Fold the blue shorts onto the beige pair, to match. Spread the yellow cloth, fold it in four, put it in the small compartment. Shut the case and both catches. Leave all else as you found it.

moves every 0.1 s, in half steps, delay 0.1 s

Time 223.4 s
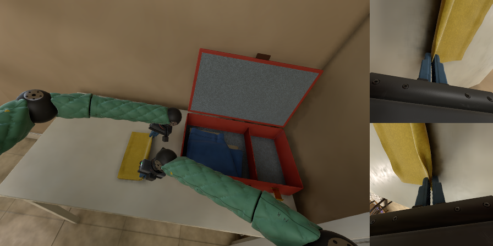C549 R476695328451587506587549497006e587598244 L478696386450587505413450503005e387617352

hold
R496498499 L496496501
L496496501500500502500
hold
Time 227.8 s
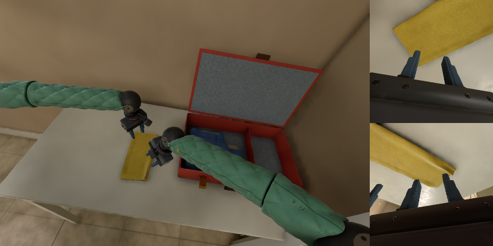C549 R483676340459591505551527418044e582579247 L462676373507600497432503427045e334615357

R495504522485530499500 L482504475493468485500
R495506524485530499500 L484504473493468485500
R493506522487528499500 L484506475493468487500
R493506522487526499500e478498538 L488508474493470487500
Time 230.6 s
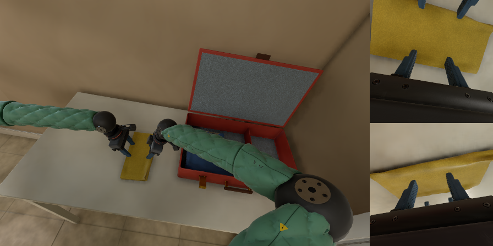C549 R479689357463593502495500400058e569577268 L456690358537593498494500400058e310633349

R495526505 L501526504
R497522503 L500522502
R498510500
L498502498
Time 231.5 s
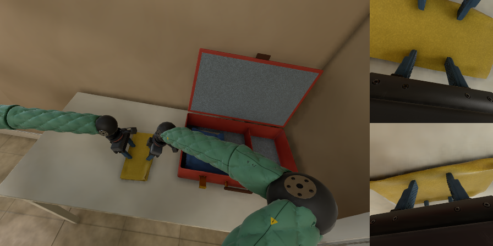C549 R478695358462593502495500400058e567581271 L456696359538593498495500400058e310637348

R498502498 L502504498
R496504499 L502504498
L502504498
R498502498 L502504498
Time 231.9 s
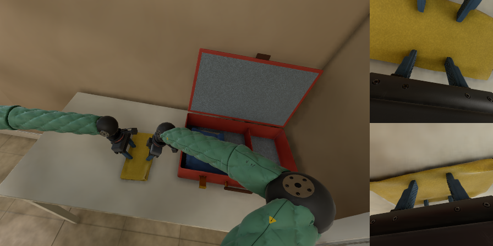C549 R477696358462593502495500400058e567582271 L457697359537593498495500400058e311637348

R498502498 L502504498
hold
R498502498
L502504498
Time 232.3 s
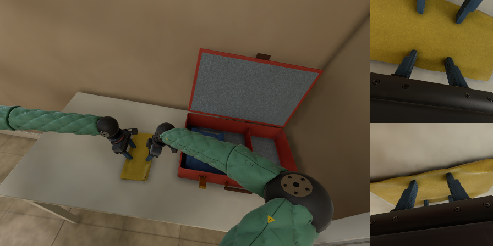C549 R477697358462593502495500400058e567582272 L457697359537593499495500400057e311638348

hold
hold
hold
R497502497
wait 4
R498502498500500500497 L502502498500500500497
hold
R497502497500500500497 L502504498
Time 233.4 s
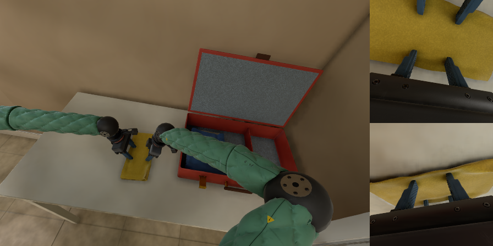C549 R477697359463593502495500400055e567582272 L457697359537593498495500400057e311638348

R499502496 L500504498500500500497
R499502496500500500497
L500504498500500500497
R500504498500500498497
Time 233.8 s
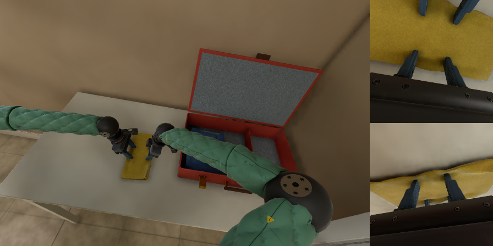C549 R477697358462593502495500400050e567582272 L457697359537593498495500400052e311638348

L500504498500500500497
R500502498500500500497
L500504498500500500497
R499504496500500500497
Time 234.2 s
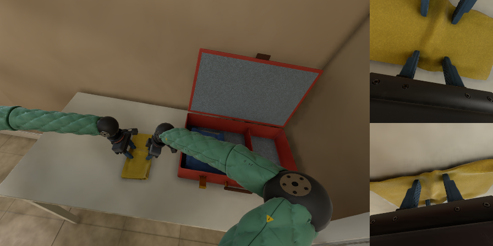C549 R477697359463593502495500400045e567582272 L457697359538593498495500400047e311638348

L500504498500500500497
R497504497500500500497
L500504498500500500497
R500502498500500500497
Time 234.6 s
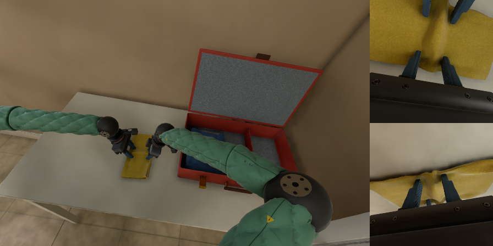C549 R477697358463593502495500400040e567582272 L457697359538593498495500400042e311638348

L500506498500500500497
R500504498498500498497
L500504498500500500497
R499504496500500500497
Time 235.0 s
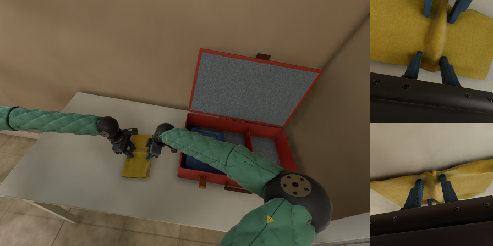C549 R477697359463593501495500400034e567582272 L457697359538592498495500400037e311638348

L500504498500500500497
R499504496500500500497
L500506498500500502497
R500504498500500500497
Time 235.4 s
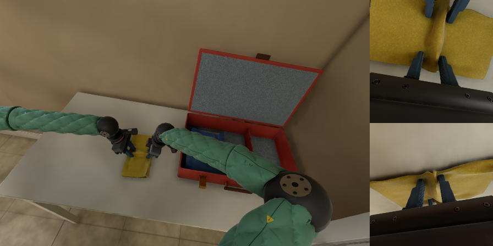C549 R477697358463593502495500400029e567583272 L457697359538592498495500400032e311638348

L500504498500500500497
R499502496500500500497
L500504498500500500497
R499504496500500498497
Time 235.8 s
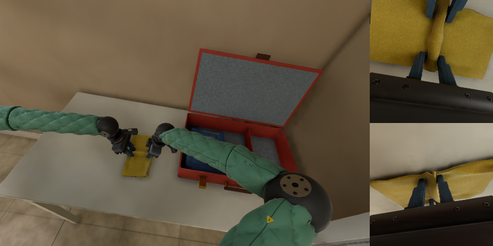C549 R477697359462593502495500400024e567583272 L457697359538592498495500400027e311638348

L500506498500500500497
R500504498500500500497
L500504498500500500497
R500504498500500500497
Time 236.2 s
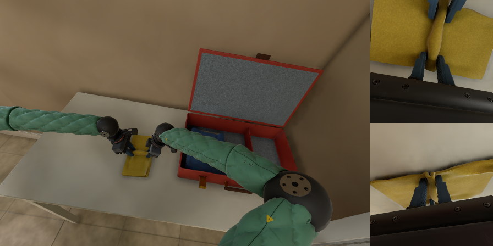C549 R477697359463593502495500400020e567583272 L457697359538592498495500400021e311638348

L500504498500500502497
R499504496500500498497
L500506498500500500497
R499502496500500500497
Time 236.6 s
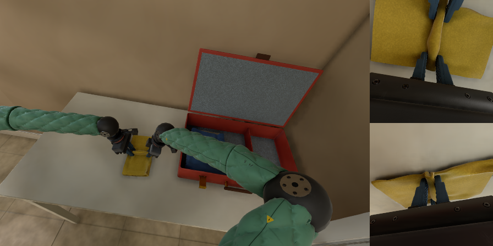C549 R477697359463593502495500400016e567582272 L457697359538593499495501400018e311638348

L500504498500500500497
R500504498500500500497
hold
L500506498500498500497
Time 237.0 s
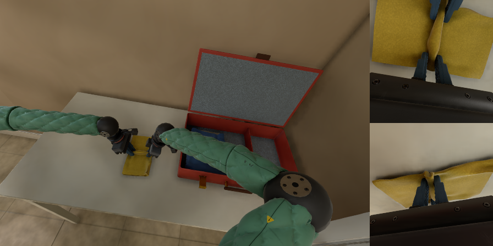C549 R477697359463593502496500400013e567583272 L457697359538592498495501400016e311638348

hold
hold
L500504498
hold
L500506498
hold
hold
hold
L500504498
hold
hold
L500506498
hold
hold
hold
L500504498
hold
hold
L500506498
hold
hold
hold
L500504498
hold
hold
L500506498
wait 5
R499504496500500500495 L500504498500500502494
hold
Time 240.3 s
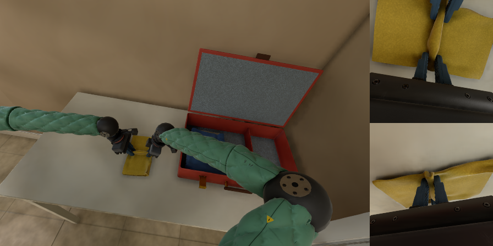C549 R477697359463593502496500400013e567583272 L457697359538592499495501400015e311638348

L500504498500500500494
L500504498500500500495
hold
R500500498500500498496 L498502498
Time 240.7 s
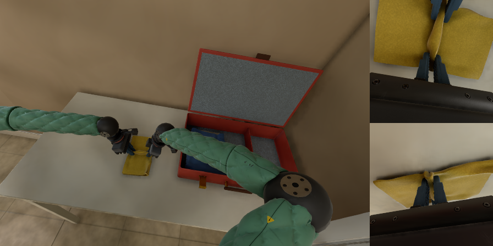C549 R477697358462593502496500400010e567583272 L458697359538593499495501400011e311638348

R500488498 L498490498
R500472498 L500476498498500500496
R498460498 L500462498498500502500
R498454498 L500454498
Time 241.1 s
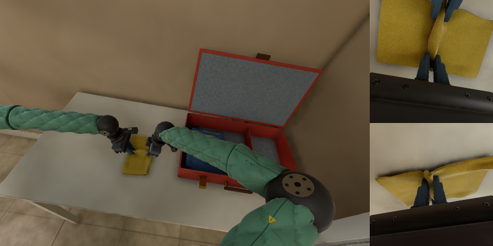C549 R477693359463593501496500400010e567580271 L457694359537593498495500400010e311636349

R496452499 L498454500
R495454503 L495456503
R488456511e487492513 L490454510
R485454518e482490518 L485454516
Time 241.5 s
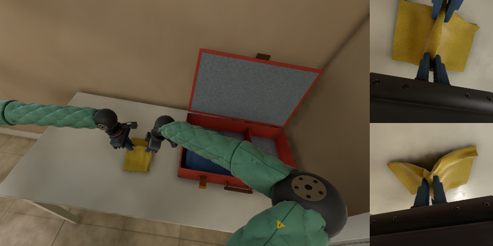C549 R476685359463593501495500400010e567577270 L457685360537593498495500400010e311633349

R482454520e483494518 L482454520
R480452523e482496520 L480452523
R480452523e478494523 L481452525
R479450525e477492524 L481452525
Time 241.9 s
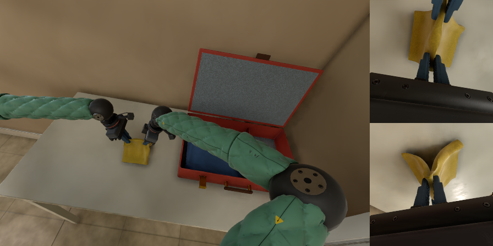C549 R473676364463593501496500400010e565573271 L453676365537593498495500400010e308628350

R475448528e473492526 L477448528
R475450528e473498528 L476448530
R482466518502500502500e482502520 L482462518502500500500
R490486502504500501500 L490484502
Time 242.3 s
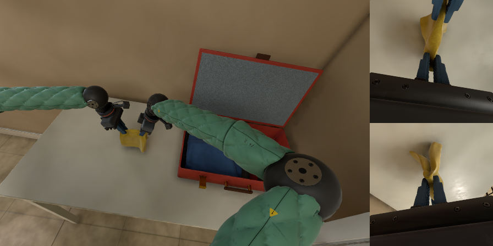C549 R468666370463593501496500400010e561569274 L449666371537593498495500400010e305623349

R496504480506500501500 L496504480506500501500
R497514466508502500500 L497516466508500500500
R496524452508500500500 L496524454508500500500e497514497
R497526447508500500500 L495526448508500500500e497514497
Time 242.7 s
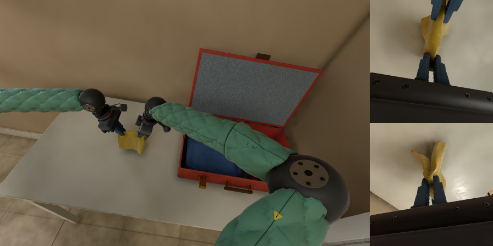C549 R467668366463593506495504400010e562567273 L448668367537593502495504400010e303623349

R497528449508500500500 L497526449508500498500e497514497
R496524456510500500500 L498526455510500498500
R497522460512500497500 L497524460510500500500
R498520462512500499500e516520488 L498520462512500499500
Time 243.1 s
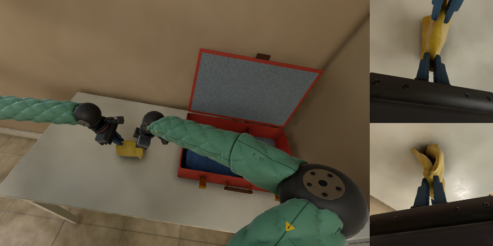C549 R466674356463592512495511401010e565566268 L447674357538592508495511401010e301625347

R498518464512500499500e524538487 L499518466514500499500
R499520466514500499500e524538487 L499520466514500499500
R499518467514500499500e522536487 L499518466514500499500
R499520466514500499500e525544484 L497518466514500499500
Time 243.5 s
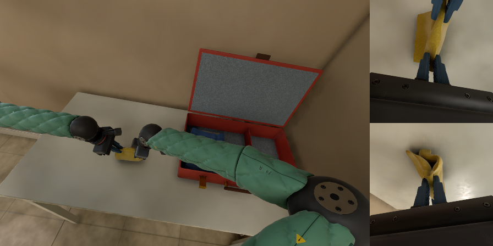C549 R466678349464591520496520402010e569569264 L447678350538591516495520402010e300627347

R499518467512500499500e525544484 L497518468515500501500
R497516470513500501500e523544485 L499518469513500501500
R497518470513500501500e525554482 L499518469512500499500
R497518468514500499500e523548483 L499518467512500499500
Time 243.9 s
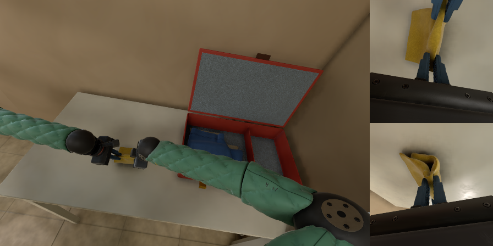C549 R465682343464589528495529404010e575576259 L446683344538589525495529404010e301630347

R499518469512500499500 L497518470512500499500
R498516472512500499500 L497516470512500499500
R496518472512500499500 L496518474512500499500
R496516472512500499500 L496516474512500499500
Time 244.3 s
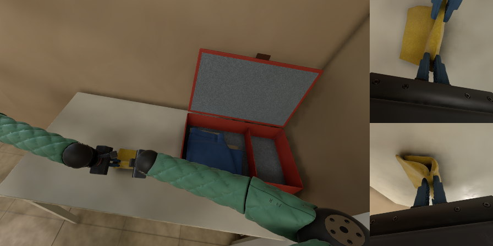C549 R465687337464586536496537407010e579584254 L446687337538587532495537407010e302634346

R496518472510500500500 L496516474512500499500
R498516474510500500500 L498516472510500500500
R498516472508500498500 L498514472508500500500
R497514470508500498500e508528490 L497514470508500498500
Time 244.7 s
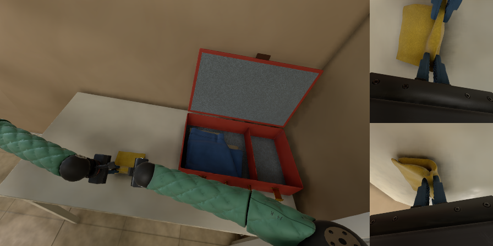C549 R465690331464583542496544410010e583591250 L446691332539584538495544410010e304638346

R497512468e506524490 L497512468506500499500
R497510470504500501500e504520491 L497510470504500499500
R498506480e503512495 L498506482
Re498506502 L498502492
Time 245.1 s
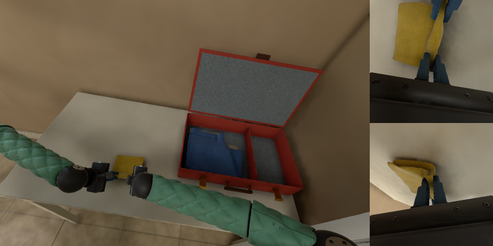C549 R465693325464582545496547412010e586597246 L446693326539582541495547412010e306643345

R498498498
hold
L498498498500500500526
L498496498
hold
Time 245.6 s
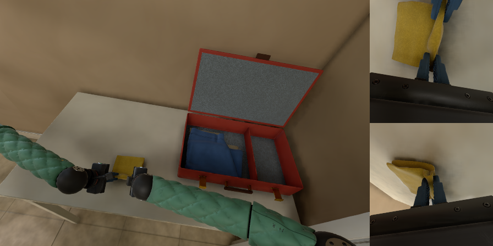C549 R465694325464582545496547412010e586597246 L445694326539582541495546412016e306643345

L498496498
hold
L498496498
L497490497
L489476486
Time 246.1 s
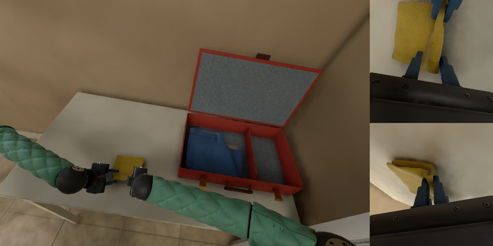C549 R465694325464582545496547412010e586597246 L445693326539582541495547412036e306643345

L481462478e490480502
L479460480498500498500e484474501
L482466492492500500500
L485476507485500499500
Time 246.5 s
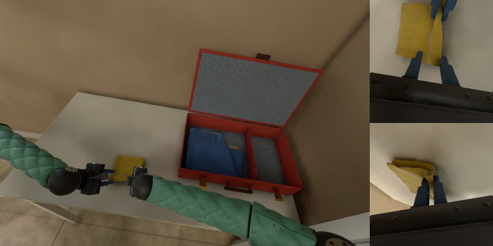C549 R465693325464582545496547412010e586597246 L442687323540583540495545411036e303638346

L488478521481500498500
L493482534479500496500
L496484540479502496500
L497488542479502496500
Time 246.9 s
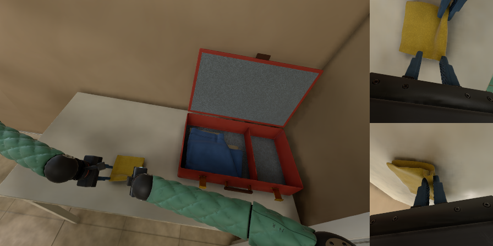C549 R465694325464582545496547412010e586597246 L441683327540586530496535406036e298635345

L501488541477500497500
L504492538477500497500
L507496533477500497500
L508506527479500498500
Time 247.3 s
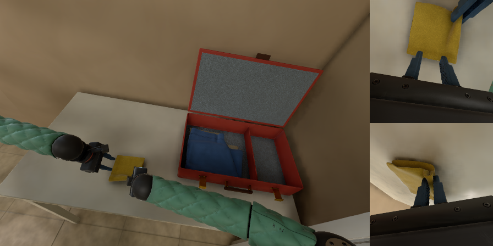C549 R465694325464582545496547412010e586597246 L441681335542589516496519402036e293632343

L510512525479500498500
L509520523479500498500
L509524521480500500500
L508528517482500500500e515516503
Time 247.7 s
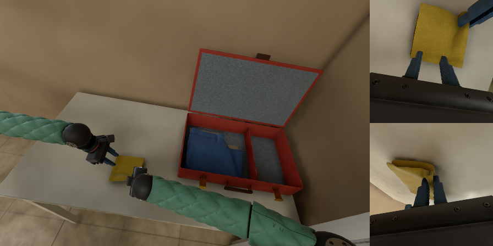C549 R465694325464582545496547412010e586597246 L443685342543590500496502400036e294634343

L508530517482500500500e515516503
L507532515484500500500
L507528513485500499500
L503518505
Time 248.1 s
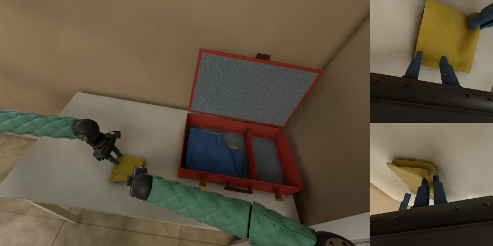C549 R465694325464582545496547412010e586597246 L445692345543590488496489401036e296637343

hold
L500498498500500500500
hold
hold
hold
